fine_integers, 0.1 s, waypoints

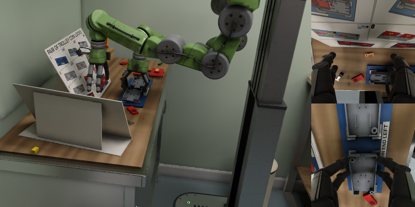R 461 -32 46, 11 -1 -99, -99 0 -11, 62, tips 19 -39 146, 18 39 146, -18 39 146, -18 -39 146. L 591 107 115, 0 0 -100, 0 -100 0, 126, tips 18 74 147, 18 -74 147, -18 -74 147, -18 74 147. Base. Camera 236 1383 621, 8 -91 -41, -99 -11 6
46138,-3235,4598,-21731,21681,-1219,6212,1851,-3931,14616,1842,3880,14617,-1842,3867,14615,-1842,-3944,14638,59088,10736,11503,-31399,-5,31,12610,1842,7400,14658,1842,-7405,14655,-1842,-7405,14655,-1842,7407,14654,0,0,0

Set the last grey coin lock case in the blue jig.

45801,-3236,4410,-21719,21779,-887,4729,1847,-2118,14262,1842,1219,14046,-1842,1211,14042,-1842,-1222,14071,59075,10767,11507,-31405,-5,15,12610,1842,7400,14658,1842,-7405,14655,-1842,-7405,14655,-1842,7408,14654,21,7,4
